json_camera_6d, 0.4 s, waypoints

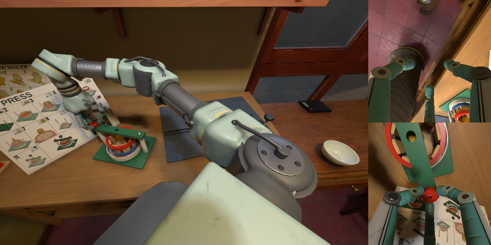R -380 1 573, -1 69 72, -85 38 -37, 28, tips 0 -21 148, 19 11 147, -20 12 147. L -531 257 251, -1 69 72, -86 -37 35, 60, tips 0 38 147, 33 -19 147, -33 -19 146. Base. Head -49 46. Camera 579, 0 -69 -72
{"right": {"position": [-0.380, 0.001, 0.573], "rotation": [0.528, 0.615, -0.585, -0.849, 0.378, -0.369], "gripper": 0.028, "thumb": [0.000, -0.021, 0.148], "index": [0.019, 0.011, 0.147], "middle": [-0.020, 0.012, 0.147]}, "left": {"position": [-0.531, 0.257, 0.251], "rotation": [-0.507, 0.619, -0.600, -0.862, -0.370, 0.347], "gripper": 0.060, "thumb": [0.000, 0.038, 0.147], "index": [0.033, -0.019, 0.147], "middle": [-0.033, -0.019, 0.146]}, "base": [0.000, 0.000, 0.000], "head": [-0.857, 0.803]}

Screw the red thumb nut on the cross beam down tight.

{"right": {"position": [-0.380, 0.002, 0.574], "rotation": [-0.179, 0.712, -0.679, -0.984, -0.135, 0.118], "gripper": 0.010, "thumb": [0.000, -0.005, 0.140], "index": [-0.001, 0.001, 0.137], "middle": [-0.002, 0.001, 0.138]}, "left": {"position": [-0.531, 0.257, 0.251], "rotation": [-0.507, 0.619, -0.600, -0.862, -0.369, 0.347], "gripper": 0.060, "thumb": [0.000, 0.039, 0.147], "index": [0.033, -0.019, 0.147], "middle": [-0.033, -0.019, 0.146]}, "base": [0.000, 0.000, 0.000], "head": [-0.856, 0.803]}
